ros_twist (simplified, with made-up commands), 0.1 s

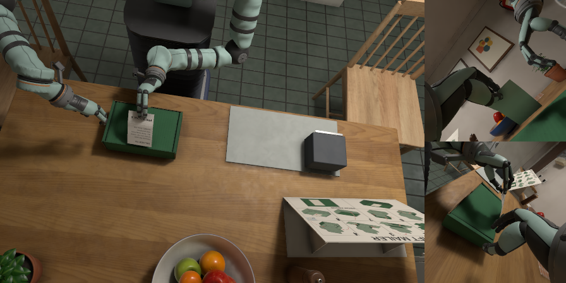R 508 -159 138, 0 1 -100, 19 98 1, 36, tips 12 15 104, 18 63 105, 3 64 105. L 486 -18 165, 88 -1 -47, -47 7 -88, 0, tips 12 -36 103, 17 -43 105, 1 -43 104. Base. Camera 849 133 977, -35 8 -93, -11 99 12

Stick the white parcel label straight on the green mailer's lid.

right_twist: {linear: {x: 0.000, y: 0.000, z: 0.000}, angular: {x: 0.00, y: 0.00, z: 0.00}}
right_gripper: {position: 0.036}
right_thumb: {thumb_x: 0.000, thumb_y: 0.000, thumb_z: 0.000}
right_index: {index_x: 0.000, index_y: 0.000, index_z: 0.000}
right_middle: {middle_x: 0.000, middle_y: 0.000, middle_z: 0.000}
left_twist: {linear: {x: -0.015, y: -0.002, z: -0.018}, angular: {x: 0.00, y: 0.00, z: 0.00}}
left_gripper: {position: 0.000}
left_thumb: {thumb_x: 0.000, thumb_y: 0.000, thumb_z: 0.000}
left_index: {index_x: 0.000, index_y: 0.000, index_z: 0.000}
left_middle: {middle_x: 0.000, middle_y: 0.000, middle_z: 0.000}
cmd_vel: {linear: {x: 0.000, y: 0.000}, angular: {z: 0.00}}
